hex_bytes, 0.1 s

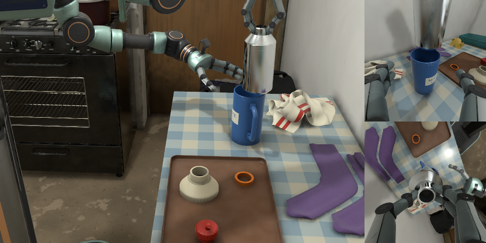R 221 366 1159, 1 100 -1, -89 1 46, 27, tips 0 -22 145, 12 22 146, -12 24 146. L 141 565 1242, 71 29 -64, -67 0 -74, 124, tips 0 72 145, 12 -70 147, -12 -70 147. Base. Camera 741, 0 50 87, 100 0 0

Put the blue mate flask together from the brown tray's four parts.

7D284A80F7F97F77D2E6A800800800800800800800800800800800800800800800044800800800800800800800800800800800800
